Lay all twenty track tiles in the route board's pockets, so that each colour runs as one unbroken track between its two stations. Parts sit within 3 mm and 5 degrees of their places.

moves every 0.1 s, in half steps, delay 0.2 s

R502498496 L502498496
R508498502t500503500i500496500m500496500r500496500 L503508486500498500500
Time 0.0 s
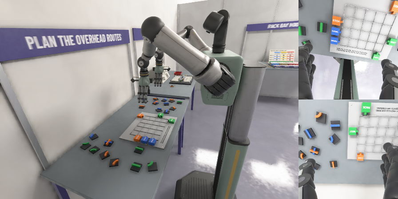C525 R518597551500600500473500404126t500425645i523574647m500574647r477574647e584500578 L489598478500600500528500596126t500576645i523426647m500426647r477426647e506497408

R515498510t500507500i500493500m500493500r500493500 L506524468500496500500
R515498510t500510500i500490500m500490500r500490500 L511544440500494500500
Rt500511500i500490500m500490500r500490500 L515562412500490500500
Rt500509499i500490499m500490499r500490499 L517574396500488500500
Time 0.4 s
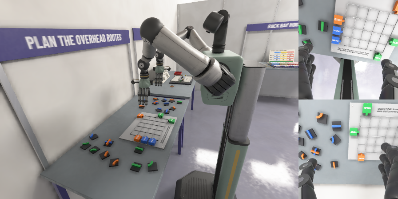C525 R520598554500600499473499404114t500433646i523565647m500565647r477565647e587501579 L490605469500600500524500597126t500576645i523426647m500426647r477426647e504499403

R500498496t500507499i500490499m500490499r500490499 L518574394499488498500
Rt500506500i500489500m500489500r500489500 L519568395497488499500
Rt500506500i500489500m500489500r500489500 L520562397498488501500e482556415
Rt500507500i500489500m500489500r500489500 L521558399498488501500e483576403
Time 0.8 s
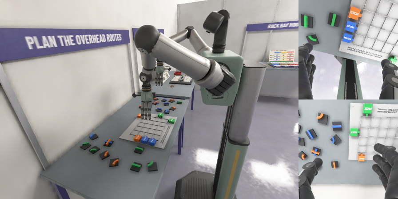C525 R520598553500600499473500404095t500441645i523553646m500553646r477553646e587501579 L493619449500600499516500599126t500576645i523426647m500426647r477426647e499507386

Rt500509500i500489500m500489500r500489500 L519556395497488499500e492582397
Rt500509500i500488500m500488500r500488500 L517552396497488499500e506572398
Rt500510500i500488500m500488500r500488500 L518548398498488501500e519570400
Rt500510500i500488500m500488500r500488500 L520544397498488501500e534566401
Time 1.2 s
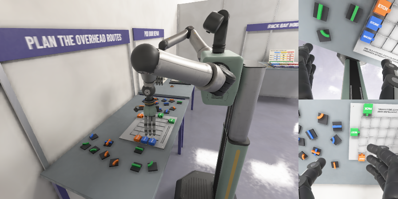C525 R520597553500600499472499404074t500448645i523540647m500540647r477540647e587501579 L497631428501600499507501600126t500576645i523426647m500426647r477426647e498523364

Rt500510500i500488500m500488500r500488500 L518538398497488499500
Rt500510500i500488500m500488500r500488500 L518534398497486499500
Rt500510500i500495500m500495500r500495500 L519532400498486501500e568552410
Rt500511500i500495500m500495500r500495500 L518528398498488501500e580558412
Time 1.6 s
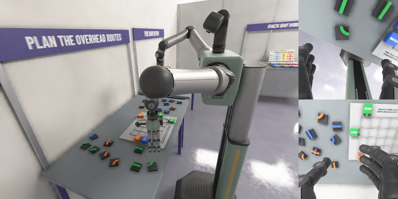C525 R520597553500600499473499404049t500459645i523526647m500526647r477526647e587501579 L500640405501600498497502600126t500576645i523426647m500426647r477426647e508535342

Rt500512499 L520524397497488499500
Rt500512499 L519520400498488501500
Rt500505499i500497500m500497500r500497500 L517516401498488501500
Rt500513496i500492498m500492498r500492498 L517512401497488499500
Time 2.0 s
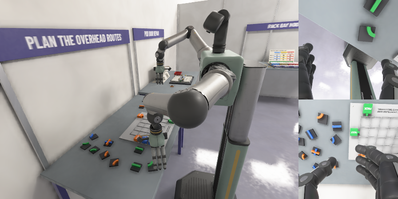C525 R520597553500600499472499404032t500471645i523522647m500522647r477522647e587501579 L503646383501600497488503599126t500576645i523426647m500426647r477426647e529547323

Rt500502500i500500501m500500501r500500501e497500499 L517508401496488500500e602536460
Rt500501500i500501500m500501500r500501500 L515504416497490502500e581518472
Rt500499502i500504501m500504501r500504501 L513500436496492500500e555502483
L505498469498496501500e522496494
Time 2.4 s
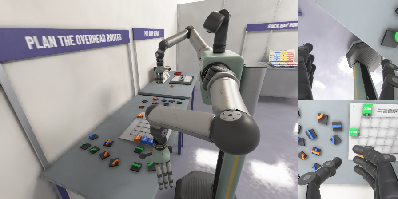C525 R520597553500600499472500404024t500477644i523519647m500519647r477519647e586501579 L507648362501600496480504598126t500576645i523426647m500426647r477426647e552555314

hold
hold
L501498502
hold
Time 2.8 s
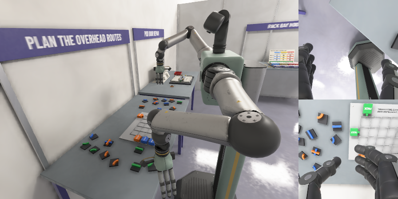C525 R520597553500600500472500404026t500477645i523521647m500521647r477521647e586501579 L507648358501600495478505597126t500576645i523426647m500426647r477426647e555555313

hold
hold
hold
R504498502 L504496502
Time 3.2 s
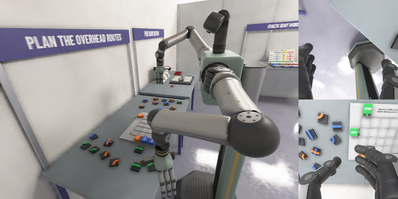C525 R520597553500600500473500404026t500477645i523521647m500521647r477521647e586501579 L507648358501600495478505597126t500576645i523426647m500426647r477426647e555555313

hold
R505498501
hold
R503498501
hold
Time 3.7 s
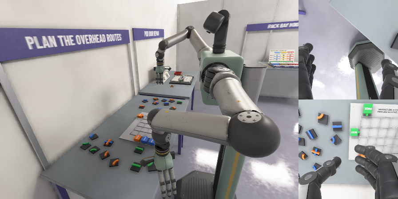C525 R520597553500600500473500404026t500477645i523521647m500521647r477521647e587501579 L507648358501600495478505597126t500576645i523426647m500426647r477426647e555555313

R503498505
R504496511501502502500
R506494522
R510492532504504502500e514494501
R511492542507506503500e521490499
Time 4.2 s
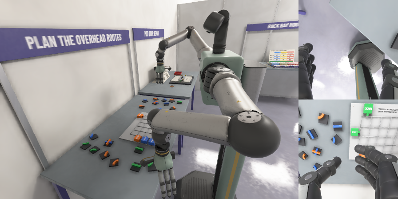C525 R520597555499600500472500404026t500477645i523521647m500521647r477521647e589501580 L507648358501600495478505597126t500576645i523426647m500426647r477426647e555555313

R512488551508506505500e526492501
R517486560506508506500e534494503
R523486565506510506500e539494502
R528486574508510505500e543496502
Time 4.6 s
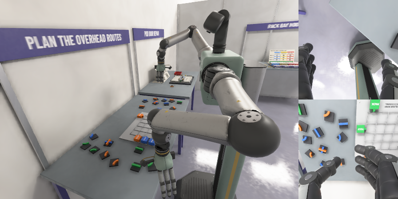C525 R522595564497600504468503405026t500477645i523521647m500521647r477521647e595500580 L507648358501600495478505597126t500576645i523426647m500426647r477426647e555555313

R533486578508510505500e546500503
R539486581508512505500e551502504
R546488584506512506500e556506504
R552494583506512506500e558510503
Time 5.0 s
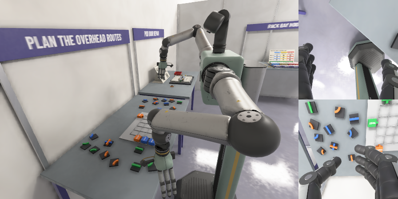C525 R528592581493599509460506408026t500477645i523521647m500521647r477521647e606500582 L507648358501600495478505597126t500576645i523426647m500426647r477426647e555555313

R559500579505512504500e556514504
R562504577504512502500e557518505
R567512572504510502500e555524506
R570520565501510502500e557530505
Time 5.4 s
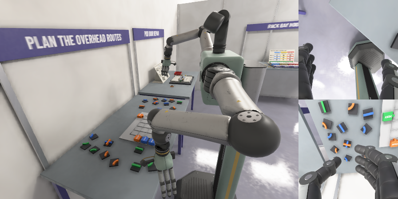C525 R539591599490599513452507412026t500477645i523521647m500521647r477521647e620503583 L508648358501600495478505597126t500576645i523426647m500426647r477426647e555555313

R568528559499508503500e552534506
R568534550498506501500e548538506
R565542542497506499500e545544508
R562548533496504498500e538548510
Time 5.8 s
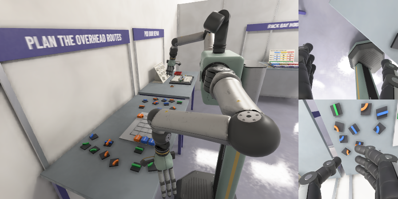C525 R555597614489599513446505416026t500477645i523521647m500521647r477521647e632511584 L508648358501600495478505597126t500576645i523426647m500426647r477426647e555555313

R554552524495500499500e534550510
R549556515495498499500e528550509
R544560511493496497500e524550509
R538560505493496497500e518552510
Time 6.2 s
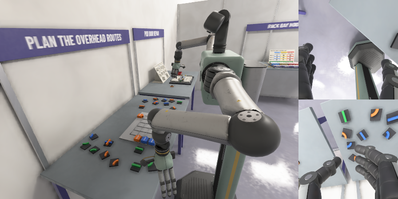C525 R565607620490599509445502416026t500477645i523521647m500521647r477521647e640522586 L507648358501600495478505597126t500576645i523426647m500426647r477426647e555555313

R529560499493494497500e511546510
R525558494493492497500e508546509
R521554492495490496500e505546509 L502500499
R514550489495490496500e501542509
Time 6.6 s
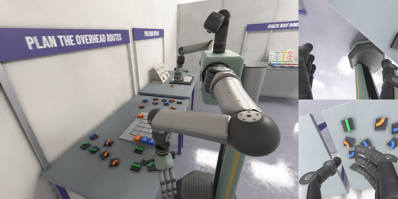C525 R573621621492600504449499414026t500477645i523521647m500521647r477521647e643532588 L508648358501600495478505597126t500576645i523426647m500426647r477426647e555555313

R512546488495490496500e498538508
R509542488495490496500e495532508
R507536489495490496500e497526507
R505532490496490498500e494524506
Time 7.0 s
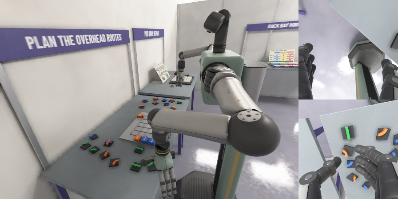C525 R576632619494600499455497411026t500477645i523521647m500521647r477521647e643540589 L508648359501600495478505597126t500576645i523426647m500426647r477426647e555555313

R504526491498490497500e494522506
R502522492498492497500e494520506
R500516493499494498500
R501512495499494498500
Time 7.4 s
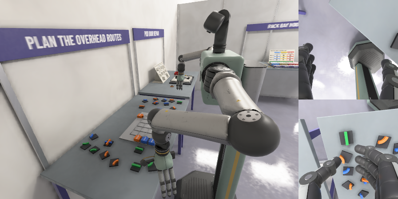C525 R576639617497600496462495408026t500477645i523521647m500521647r477521647e641545591 L508648359501600495478505597126t500576645i523426647m500426647r477426647e555555313

R502508496
R502504496500498500500
hold
hold
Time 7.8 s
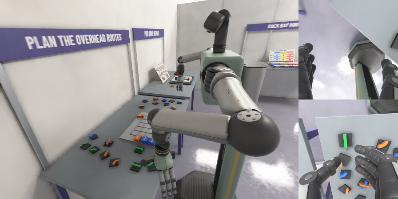C525 R576641616498600495465495406026t500477645i523521647m500521647r477521647e640546591 L508648359501600495478505597126t500576645i523426647m500426647r477426647e555555313

hold
hold
hold
R501498497
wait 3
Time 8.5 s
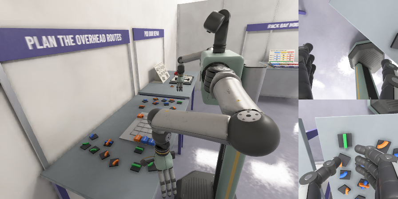C525 R576641615498600495465495406026t500477645i523521647m500521647r477521647e641546591 L508648359501600495478505597126t500576645i523426647m500426647r477426647e555555313

R502528499
R502560499
R502588499
R502602499
R502588499
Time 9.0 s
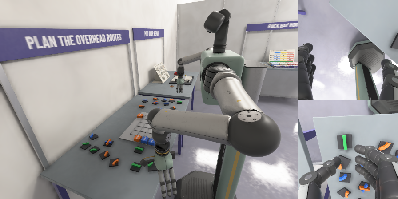C525 R576650615499600495465495406026t500477645i523521647m500521647r477521647e637547593 L508648358501600495478505597126t500576645i523426647m500426647r477426647e555555313

R502562499
R503536498
R503518498
hold
